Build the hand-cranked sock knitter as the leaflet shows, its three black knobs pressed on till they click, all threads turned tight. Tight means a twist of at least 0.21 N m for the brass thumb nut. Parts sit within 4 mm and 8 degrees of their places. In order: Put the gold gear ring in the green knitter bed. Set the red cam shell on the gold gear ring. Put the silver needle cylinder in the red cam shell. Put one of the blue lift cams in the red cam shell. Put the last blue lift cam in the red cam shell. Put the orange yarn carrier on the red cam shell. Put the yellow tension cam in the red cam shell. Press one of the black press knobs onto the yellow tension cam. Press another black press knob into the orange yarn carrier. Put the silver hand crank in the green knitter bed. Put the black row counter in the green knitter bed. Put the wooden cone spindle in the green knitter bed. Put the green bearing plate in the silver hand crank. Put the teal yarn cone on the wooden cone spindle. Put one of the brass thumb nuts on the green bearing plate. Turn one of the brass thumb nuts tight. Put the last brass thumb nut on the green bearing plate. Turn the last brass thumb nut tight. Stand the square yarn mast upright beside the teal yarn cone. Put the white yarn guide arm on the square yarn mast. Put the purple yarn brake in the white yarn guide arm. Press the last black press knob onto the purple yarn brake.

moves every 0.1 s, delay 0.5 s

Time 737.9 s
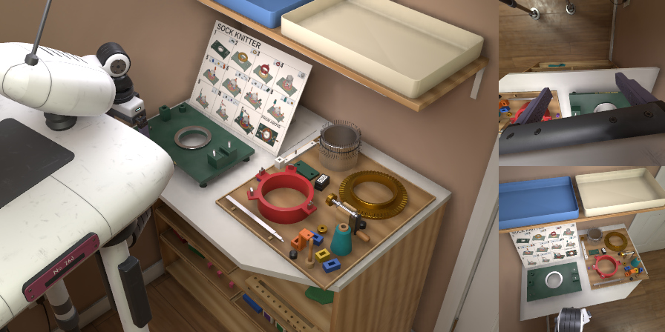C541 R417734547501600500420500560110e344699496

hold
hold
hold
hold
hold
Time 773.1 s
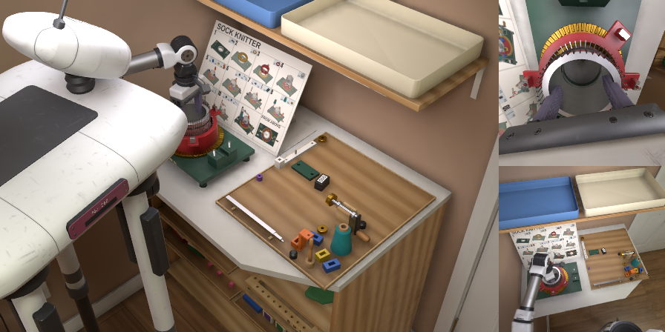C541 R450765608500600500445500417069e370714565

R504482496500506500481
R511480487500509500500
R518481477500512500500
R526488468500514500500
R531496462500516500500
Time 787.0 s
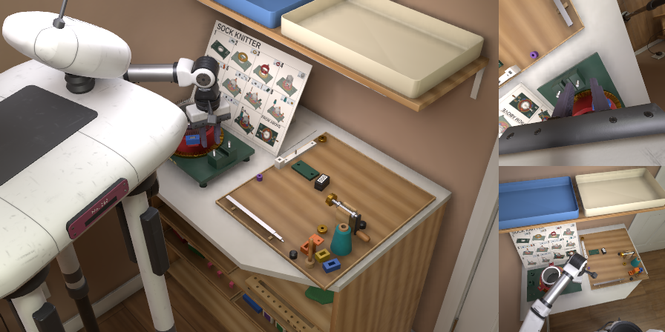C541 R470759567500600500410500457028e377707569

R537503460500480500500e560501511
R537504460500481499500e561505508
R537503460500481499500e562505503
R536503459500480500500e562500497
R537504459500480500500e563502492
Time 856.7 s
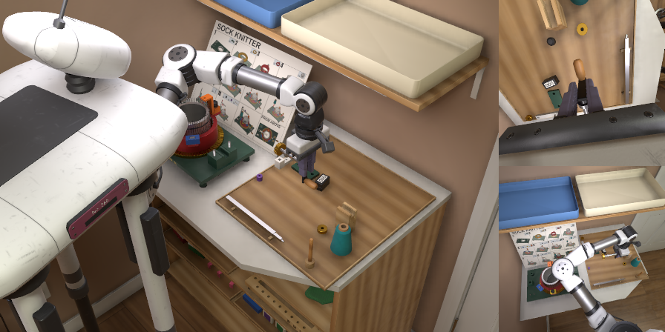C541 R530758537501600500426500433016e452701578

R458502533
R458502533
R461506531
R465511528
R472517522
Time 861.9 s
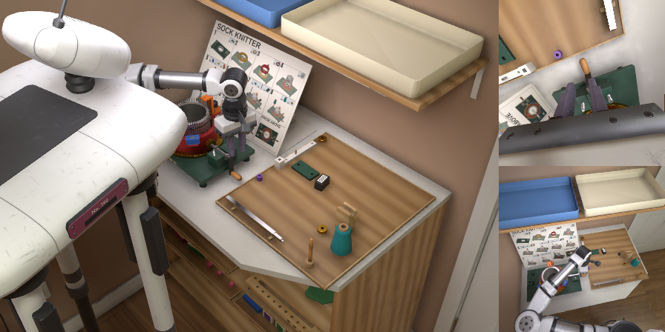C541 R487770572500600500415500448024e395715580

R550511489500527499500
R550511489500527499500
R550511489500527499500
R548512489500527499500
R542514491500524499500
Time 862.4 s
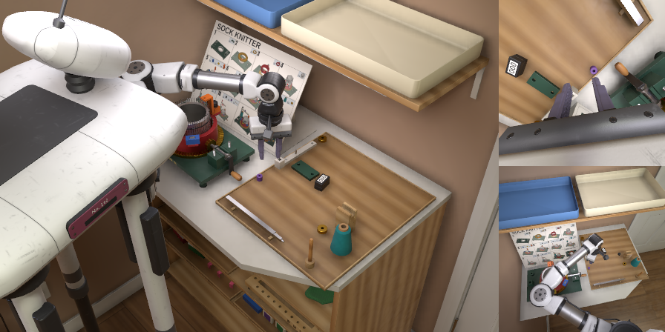C541 R512772567499600500400499493036e421716585

R535515492501520499500
R524516495501516500500
R514514497500512500500
R506509499
R501503500500502499500
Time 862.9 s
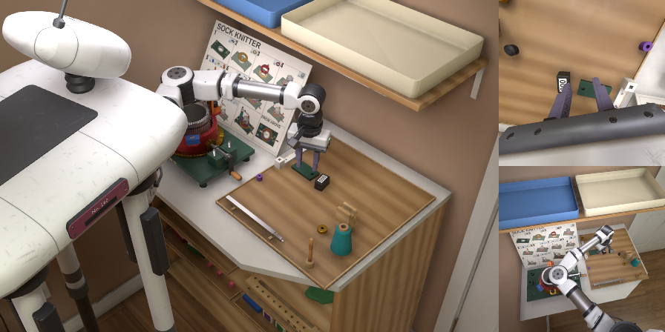C541 R538778562500600499409500541036e448720583

hold
R500500500
R500502500
R500509501
R500517502e499512501
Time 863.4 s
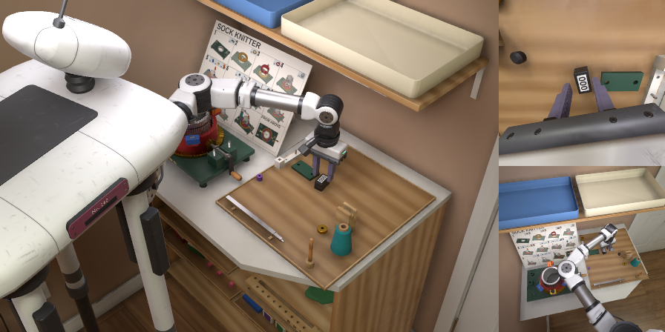C541 R547785560500600500420500560036e459724580

R500517501
R500513501
R500508501
R500505501
R500503500500501500500
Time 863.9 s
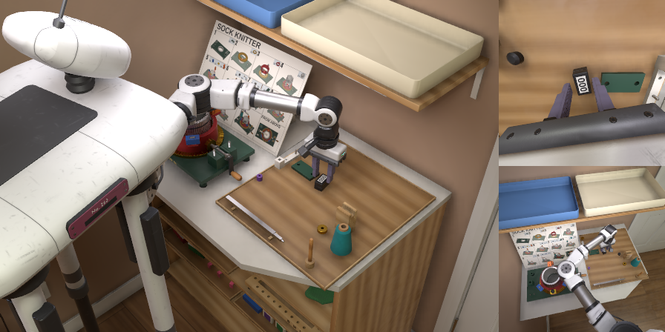C541 R547787560500600500420500560036e458725580

hold
hold
R500499500500500500464
hold
hold
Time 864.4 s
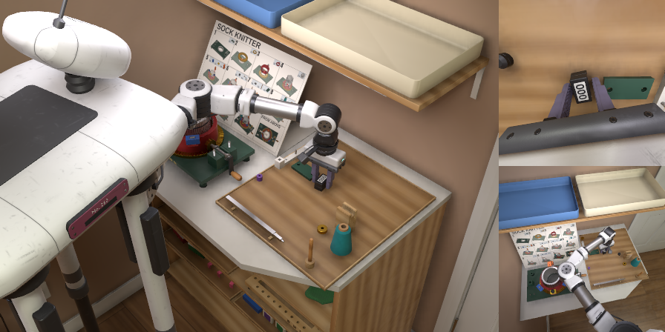C541 R547792561500600500420500560036e458729580

hold
hold
hold
hold
hold
R500491500500498500500
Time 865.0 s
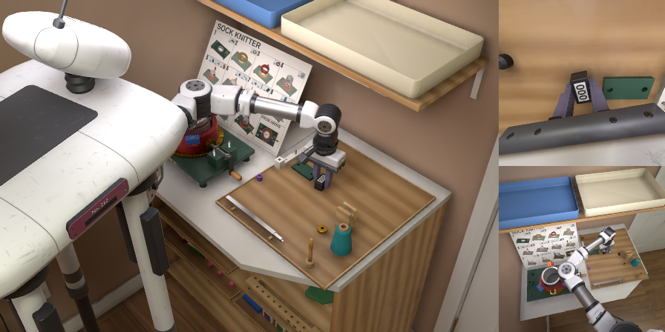C541 R547792561500600500421500561026e458729580

R500480500500497500500
R500468500500495500500
R499462500500493500500
R493456503500490500500
R486454507500489500500
R473460514500489501500
R462470519500489501500
R455483522500489500500
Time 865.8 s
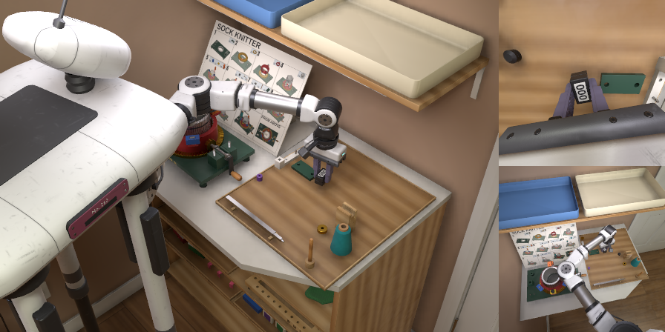C541 R547785561500600500418500557026e458725580

R453491523500489500500
R452494524500489501500
R452493524500489501500e450502504
R452491524500489501500e451501501
R452489524500489500500
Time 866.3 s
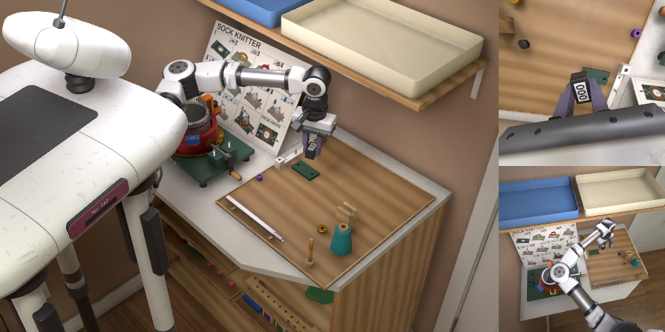C541 R536764566500600500409500541026e448714583

R452488524500489500500
R452489524499489501500
R452491524499489501500e454487487
R452492524500489501500e453482483
R452491523500489500500e457487482
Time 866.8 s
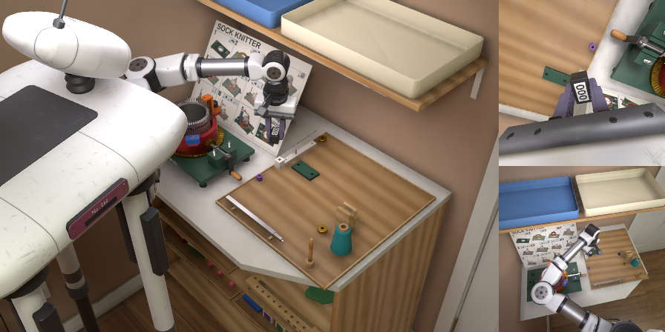C541 R511760578500600500402500521026e421713585

R452491524500489500500e459495482
R452492525500489500500
R452492524500489501500
R452492524500489501500
R452492524500489500500e469489476
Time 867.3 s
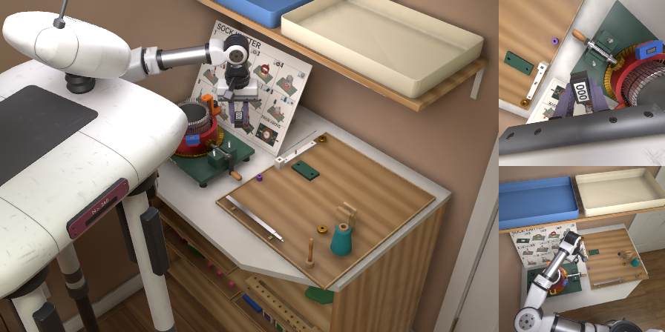C541 R485754590500600500400500501026e396709579

R453492524500489500500e472482474
R452491524500489501500
R452491524500489501500
R452492524501489500500
R452495524501489500500
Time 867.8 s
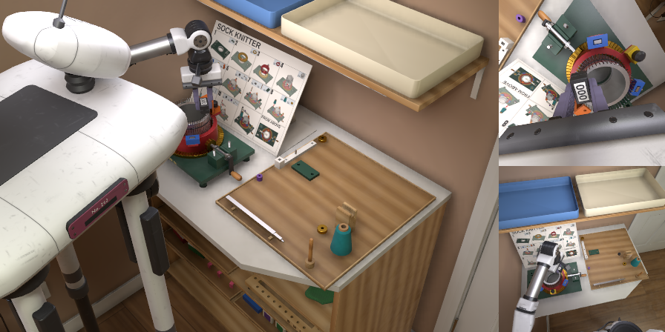C541 R459750602500600500402500481026e377707568

R453501524500489500500
R460516521500489500500
R468531516500489501500
R482541509500489501500
R493544504500490500500
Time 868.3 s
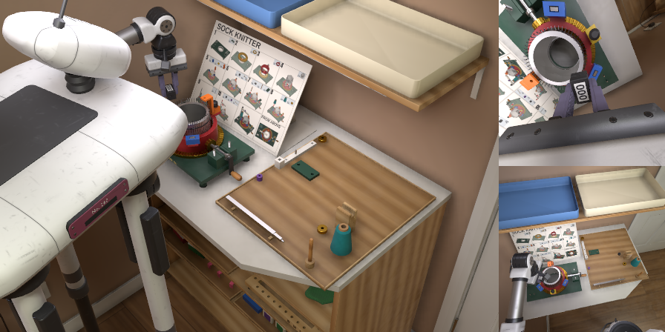C541 R433745614500600500408500462026e365703557

R499541501501492500500
R500536499501493500500
R501530499500494500500
R501525500500495500500
R501519500500497500500
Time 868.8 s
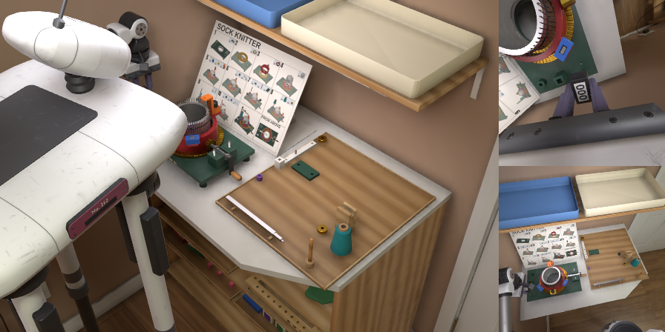C541 R414756622500600499417499444026e359709552

R500512500
R500506500
hold
hold
hold
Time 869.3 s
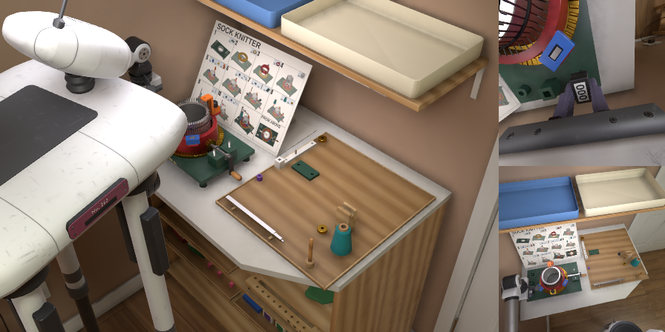C541 R414774623500600500425500434026e357718552

R498504501
R497509502501500499500
R498510502
R499508501
R500507500
R500507500
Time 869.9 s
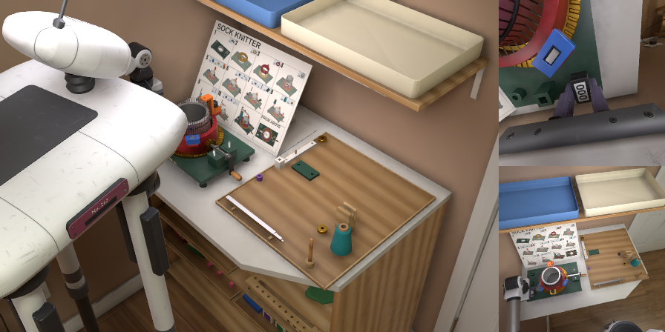C541 R414778623500600500426500433026e357719553

R500506500
R500505500
R500503500
hold
hold
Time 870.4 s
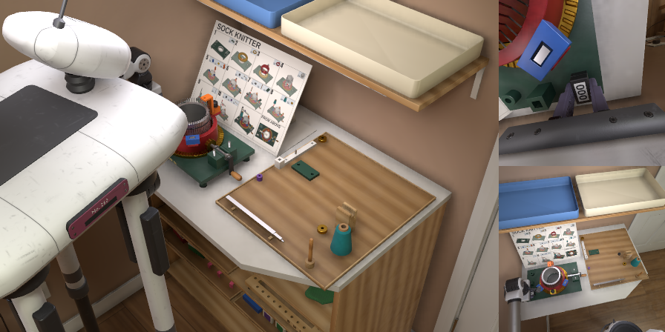C541 R413782623501600501426501433026e356722552

R500502500500501500510
R500502500500501500508
hold
hold
hold
hold
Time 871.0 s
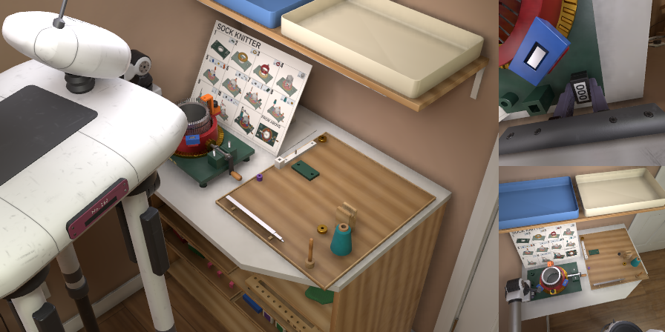C541 R413784623501600501426501433026e356723552

hold
hold
hold
R500489500
R500477500
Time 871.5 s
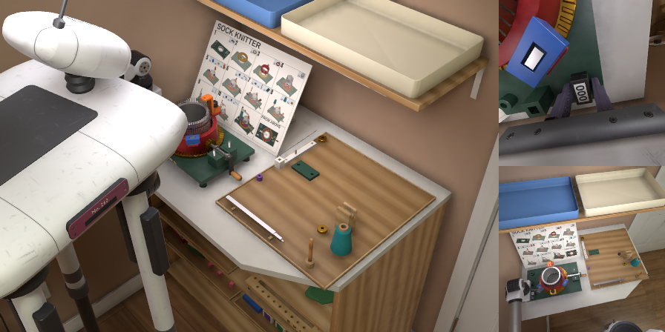C541 R413784623501600501425501434034e356723552

R500465500
R501457500
R502451498
R505450495499500500491
R515457485
R527468475
R535483467
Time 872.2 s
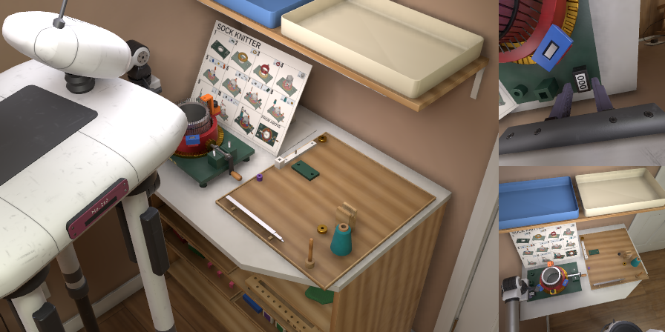C541 R413773623501600501425501434034e356718552

R538494464
R538502462500500500500
R538503462
R538504461
R538504461
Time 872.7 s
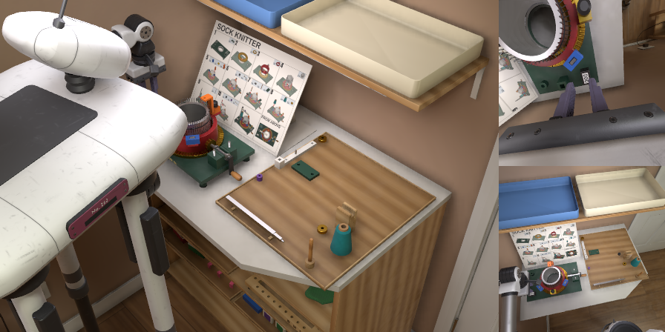C541 R421752616501600500425501434025e358706551

R537504461
R537503460
R537504460499499500500
R536504460
R536504460500500500500
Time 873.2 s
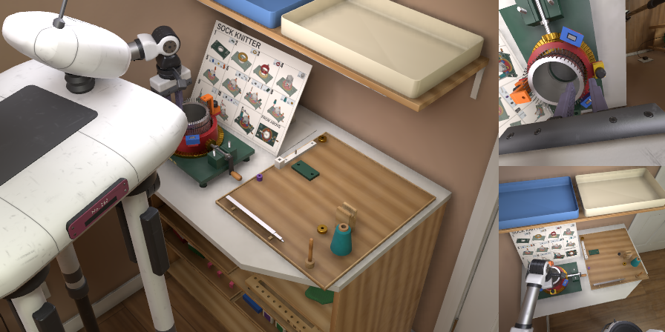C541 R442753596501600501425501433025e362703553

R535503459e531496520
R535503459e535504524
R535504459e539501523
R535504459e543496520
R534504458e548504521
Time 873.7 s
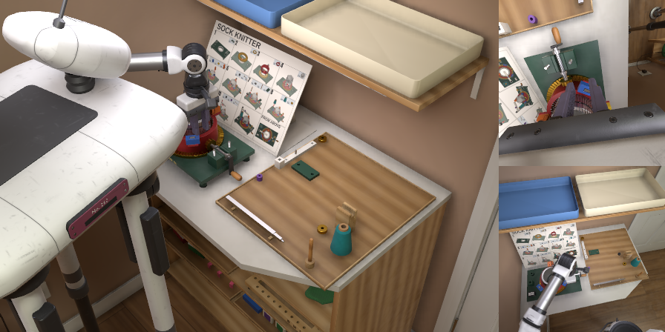C541 R462754576500600500426500433025e371698561

R533503458e552505519
R533503458e555499514
R533503457e560505513
R533504457e561506509
R533504457e561498501
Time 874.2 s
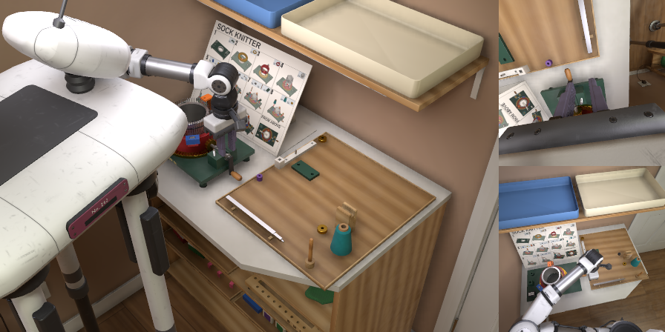C541 R482756554500600500426500433025e391696573

R532503457e560494495
R532503456e563507494
R531503456e563510490
R531504456
R531503455
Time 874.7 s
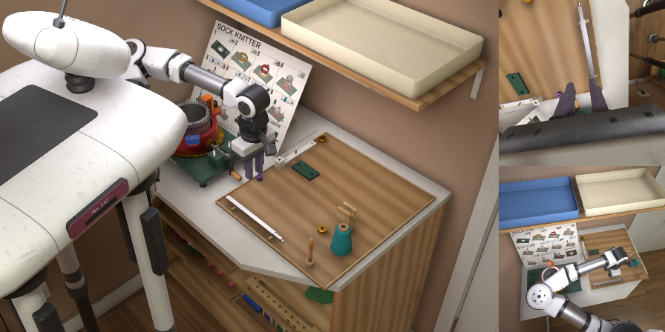C541 R500758532500600500426500433025e421698581

R530504455
R528505457
R525507462
R520509468
R514512478
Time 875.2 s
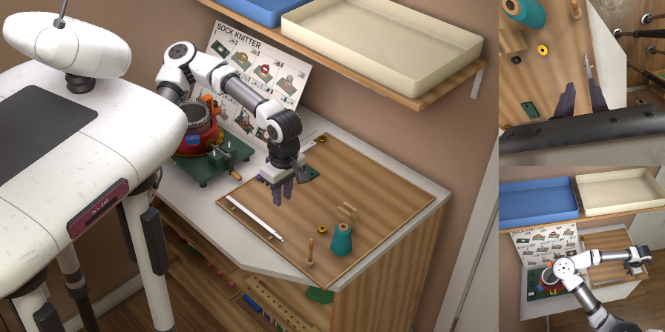C541 R517760509500600500426500433025e453699577

R508513488
R504509495
hold
hold
hold
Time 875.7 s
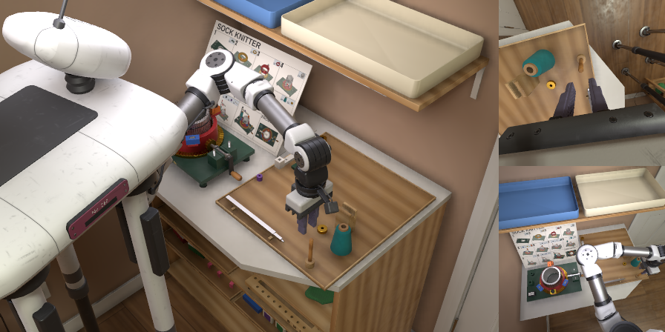C541 R530764489500600500426500433025e478697564

R500513500
R500526499500499501500
R500527499
R501518499
R500511500
R500508500
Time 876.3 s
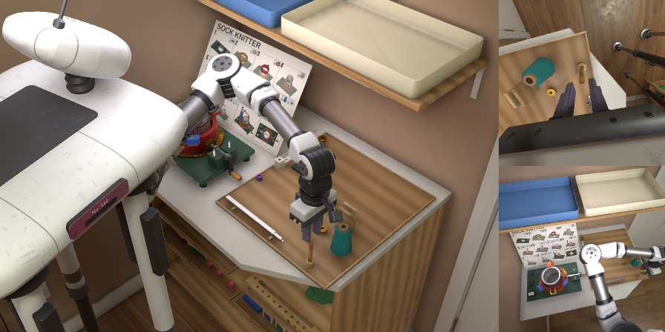C541 R532767487501600500426500433025e481699562

hold
hold
R500500500
R500500500500500500476
hold
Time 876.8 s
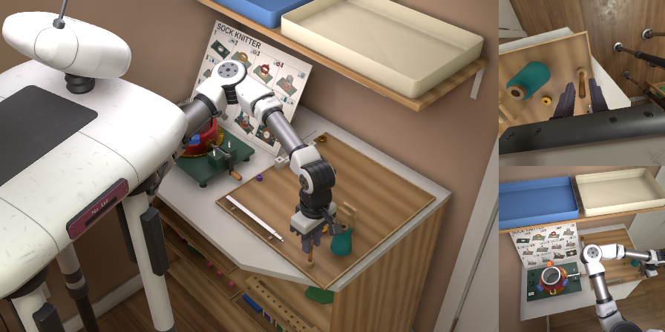C541 R532777487499600500426500432025e484704562

hold
hold
hold
hold
hold
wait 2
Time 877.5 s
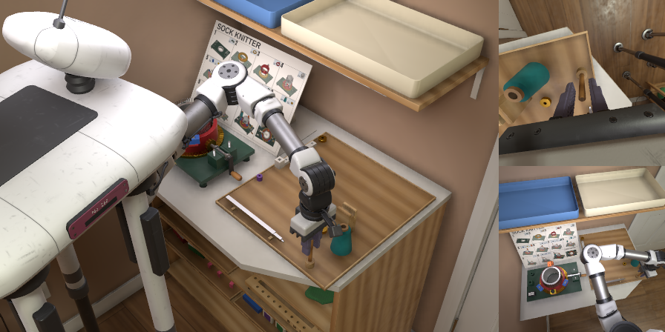C541 R532778487500600500426500433022e484704562

hold
R500496500
R500491500
R500489500
R500489500
R500488500
R500486501
R498484503
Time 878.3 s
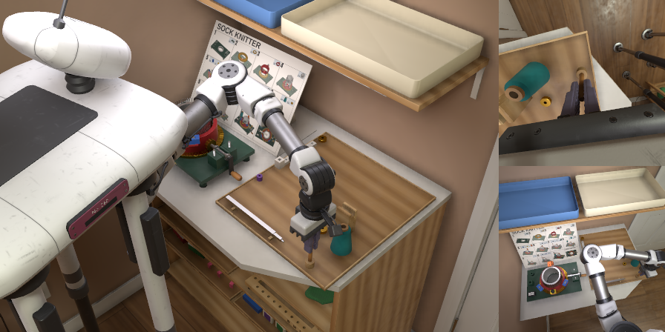C541 R532777487500600500426500433009e484704562

R496482507
R491480517
R484479528
R478481538
R475484545
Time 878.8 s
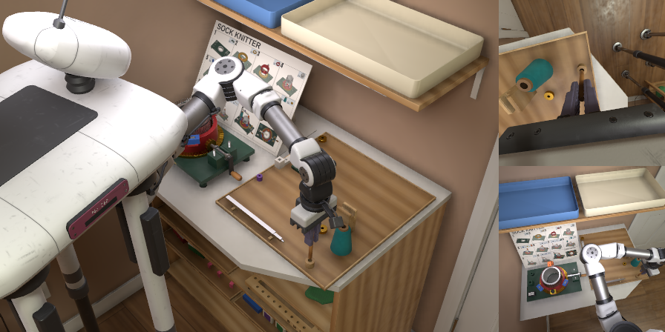C541 R532771487500600500426500433009e483701562

R474488548
R473489548
R473490548
R473490548e446509517
R473490549
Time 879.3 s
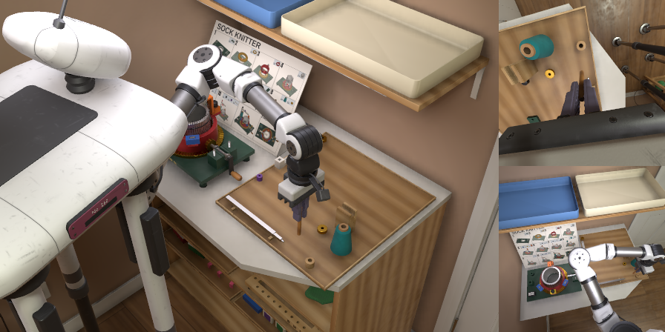C541 R524760500500600500426500433009e470697569

R473489549
R473489548
R473490548
R474490548
R474489548
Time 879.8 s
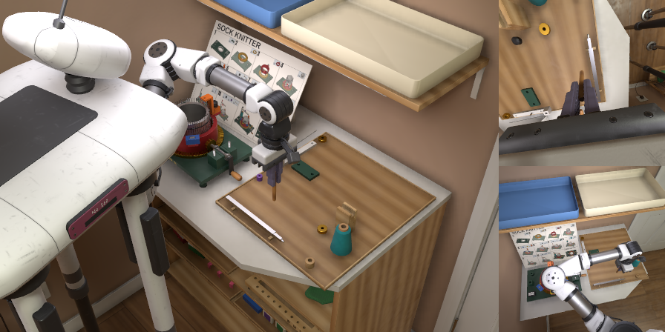C541 R509755525500600499426500433009e441699580

R474489548e457498491
R473490548e458491487
R473490548e462494487
R474489549e469500489
R474489549500500500500e472492486
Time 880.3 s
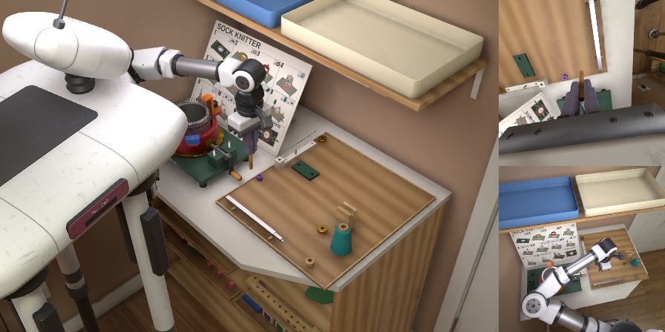C541 R494749551500600499426500432009e413704582

R474489548e475490486
R473489548e482496490
R473490549e485502493
R473490549e489500494
R474490548e492488491
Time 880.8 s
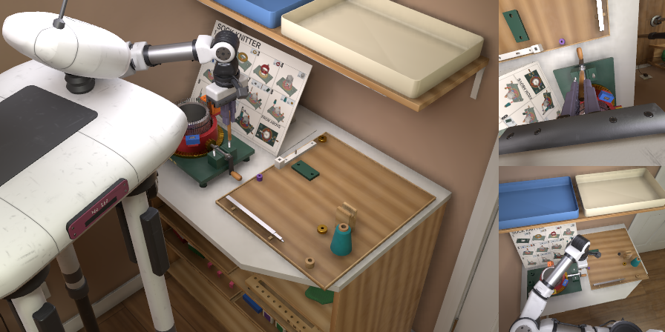C541 R479743576500600500426500433009e392703576

R474489548e495486492
R474489548e499493497
R474489549e503499501
R474490549
R474491549
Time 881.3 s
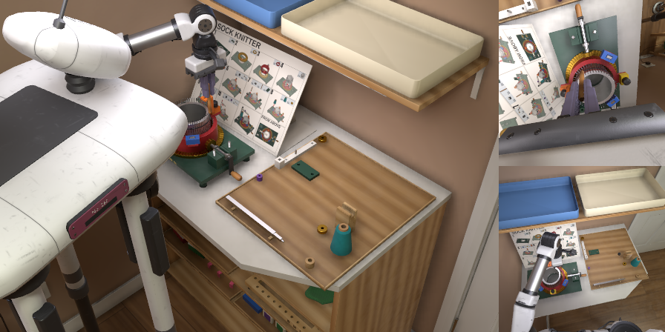C541 R464738602500600499426499432009e383702570

R474494548
R476506546
R479520541501500500500
R486535527
R494543512
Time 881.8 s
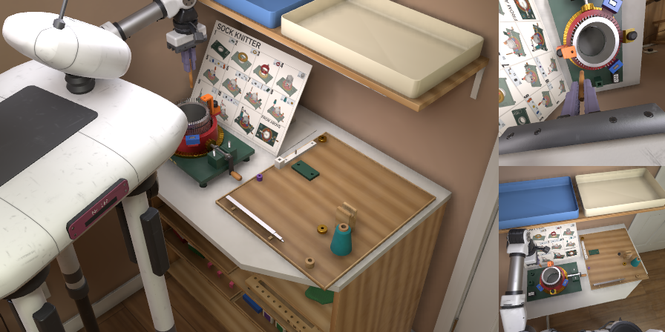C541 R449732627500600499426499432009e383698569

R500544503
R501539501
R501532500500500499500
R500527500
R501520499
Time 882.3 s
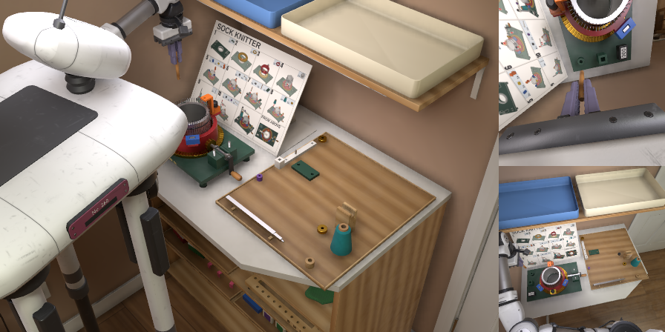C541 R438741646500600500426500432009e388703574

R501514500
R500507500
hold
hold
R501504499500500501500
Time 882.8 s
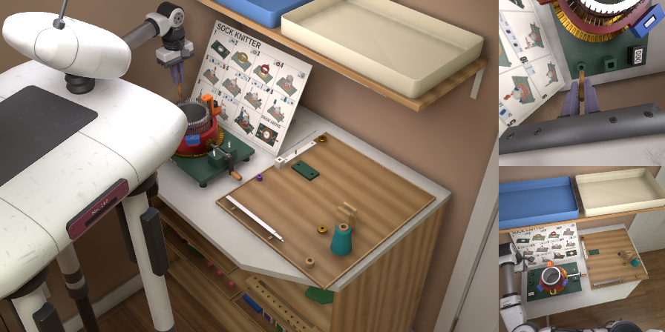C541 R438759646500600500426500433009e384712574

R501509499501500501500
R501510499501500501500
R500507500
R500506500
R500506500
R500504500
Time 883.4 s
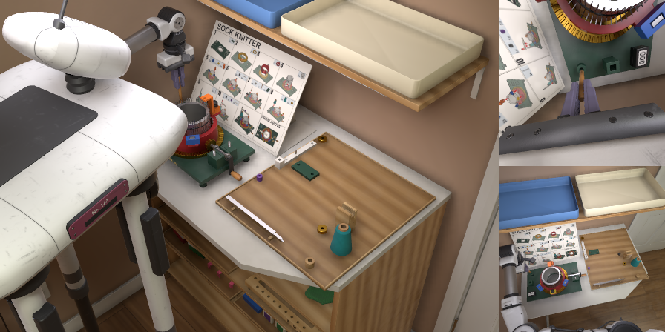C541 R438762646500600500426500433009e384714574

hold
hold
R500504500
R500509500
R500510500
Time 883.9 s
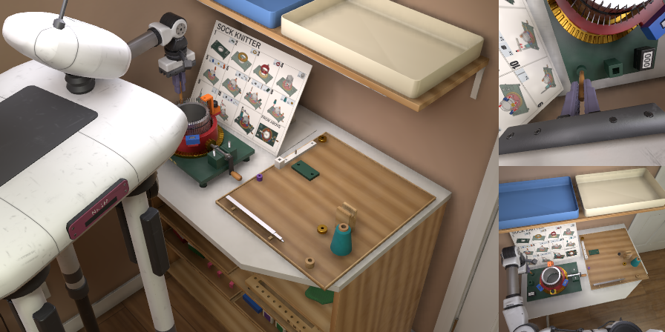C541 R438766646499600501426500433009e383716574

R500507500
hold
hold
R500501500500500500510
R500501500500500500508
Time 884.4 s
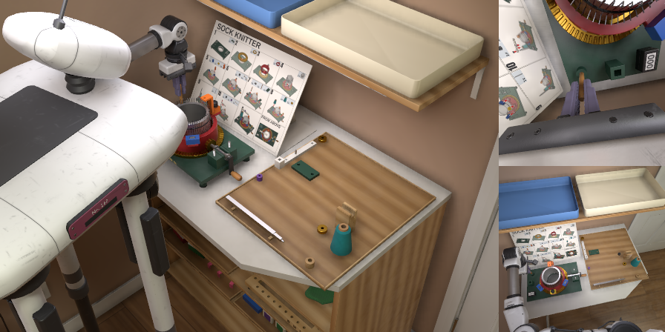C541 R438769646499600501426500433009e383717574

hold
hold
hold
hold
hold
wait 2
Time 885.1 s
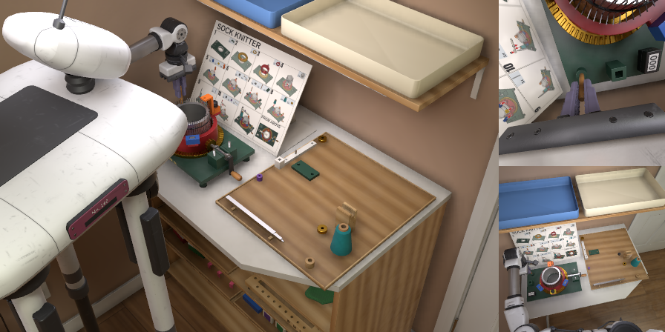C541 R438770646499600501426500433016e383718574

R500498500
R500489500
R500478500
R500466500500497500500
R501458499500493500500
